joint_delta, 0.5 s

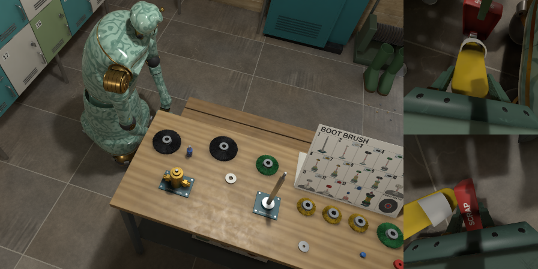R joints 29 4 -56 40 14 -42 -114, 299 -115 127, 1 1 -100, -2 -100 -1, 34. L joints 26 10 -48 45 73 -30 89, 300 77 152, -1 -50 -87, -100 0 0, 73. Torso joints 24. Base. Camera 742 -1211 1994, -7 57 -82, 98 21 6

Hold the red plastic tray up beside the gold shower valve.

R506488498485495510501491 L501498499497497503501492 B500500500
